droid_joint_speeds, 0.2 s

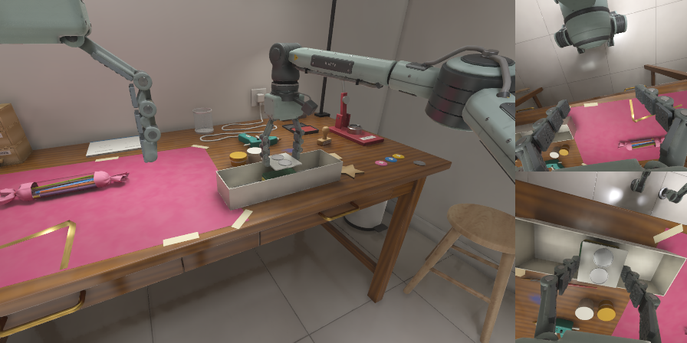R joints 106 44 -101 63 -80 96 -162, 659 -356 89, -1 0 -100, -1 100 0, 79. L joints 132 26 -93 102 -50 97 -102, 407 23 252, 0 0 -100, 0 100 0, 116. Torso joints 220. Camera 150 -40 359, 80 -39 -47, -44 -90 0

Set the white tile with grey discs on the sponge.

[0.00, 0.01, -0.01, -0.01, -0.02, 0.00, 0.01, 0.38, 0.00, -0.01, 0.00, 0.00, 0.00, 0.00, 0.00, 0.00, 0.000]
